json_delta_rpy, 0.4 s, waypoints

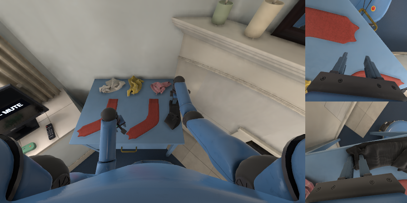R 632 -181 192, -6 0 -100, -100 0 6, 21. L 380 221 243, 7 0 -100, -56 83 -4, 51. Base. Head 0 56. Camera 101 0 979, 56 0 -83, 0 -100 0

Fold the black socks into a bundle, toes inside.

{"right": {"position": {"x": -7.3, "y": 0.0, "z": -0.9}, "rotation": {"roll": 0.0, "pitch": 0.1, "yaw": 0.0}, "grip": 0.00}, "left": {"position": {"x": -0.1, "y": 0.0, "z": 0.1}}, "base": {"forward": 0.0, "left": 0.1, "turn_left": 0.0}}
